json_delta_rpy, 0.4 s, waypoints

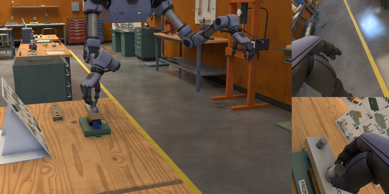R 515 -439 136, 1 1 -100, 46 -89 0, 21, tips 15 28 124, 22 65 125, 5 63 125, -12 42 56, -28 40 51. L 592 425 293, 0 0 -100, -100 0 0, 96, tips 15 12 123, 26 -105 124, 5 -106 125, -16 -106 122, -40 -102 103. Base. Camera 2068 -1019 571, -85 47 -25, 49 87 -1

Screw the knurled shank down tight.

{"right": {"position": {"x": 0.1, "y": 0.4, "z": -0.3}, "rotation": {"roll": -0.4, "pitch": 0.7, "yaw": -52.1}, "grip": 0.07, "thumb": {"thumb_x": 2.4, "thumb_y": 14.0, "thumb_z": -3.9}, "index": {"index_x": -0.5, "index_y": -6.5, "index_z": -1.9}, "middle": {"middle_x": 0.0, "middle_y": -6.4, "middle_z": -2.2}, "ring": {"ring_x": 0.1, "ring_y": 0.4, "ring_z": -0.4}, "little": {"little_x": 0.1, "little_y": 0.4, "little_z": -0.4}}, "left": {"position": {"x": 0.2, "y": 0.2, "z": 0.3}}, "base": {"forward": 0.0, "left": -0.1, "turn_left": 0.0}}
